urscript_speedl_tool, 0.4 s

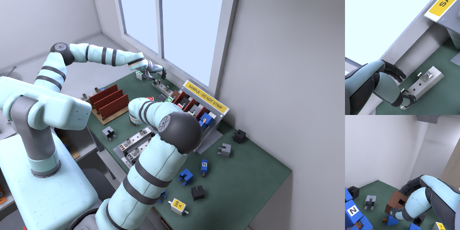R 64 639 456, 56 81 19, 66 -30 -69, 33, tips 13 16 104, 18 61 105, 3 62 105. L -68 720 857, 7 99 7, -70 10 -70, 42, tips 12 -12 105, 18 -66 106, 4 -66 105. Base. Camera 803, 0 76 66, 100 0 0

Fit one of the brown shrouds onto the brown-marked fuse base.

speedl(in_tool([-0.062, -0.227, -0.087, 0.37, 0.01, 0.18]), a=5) # right
rq_move(198) # right
set_thumb([0.000, 0.000, 0.000]) # right
set_index([0.000, 0.000, 0.000]) # right
set_middle([0.000, 0.000, 0.000]) # right
speedl(in_tool([-0.007, -0.005, 0.022, 0.01, 0.01, 0.06]), a=5) # left
rq_move(124) # left
set_thumb([0.000, 0.000, 0.000]) # left
set_index([0.000, 0.000, 0.000]) # left
set_middle([0.000, 0.000, 0.000]) # left
set_base([0.000, 0.000, 0.000])
